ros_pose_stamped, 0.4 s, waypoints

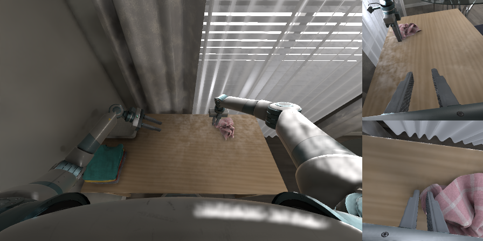R 676 -275 773, 0 -5 -100, -4 -100 5, 15. L 545 139 937, 0 -82 -57, -100 0 0, 40. Base. Head 0 54. Camera 128 1 1591, 58 0 -82, 0 -100 0
right_pose: {position: {x: 0.6758, y: -0.2750, z: 0.7731}, orientation: {x: 0.999, y: -0.022, z: 0.000, w: 0.023}}
right_gripper: {position: 0.0154}
left_pose: {position: {x: 0.5448, y: 0.1392, z: 0.9370}, orientation: {x: 0.626, y: -0.628, z: 0.326, w: 0.327}}
left_gripper: {position: 0.0403}
base: {forward: 0.0000, left: 0.0000, turn_left: 0.000}
head: {pan: -0.002, tilt: 0.951}

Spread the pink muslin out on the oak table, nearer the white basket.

right_pose: {position: {x: 0.6747, y: -0.2810, z: 0.7711}, orientation: {x: 1.000, y: -0.022, z: 0.000, w: 0.020}}
right_gripper: {position: 0.0084}
left_pose: {position: {x: 0.5452, y: 0.1389, z: 0.9369}, orientation: {x: 0.626, y: -0.628, z: 0.326, w: 0.327}}
base: {forward: 0.0001, left: -0.0001, turn_left: 0.000}
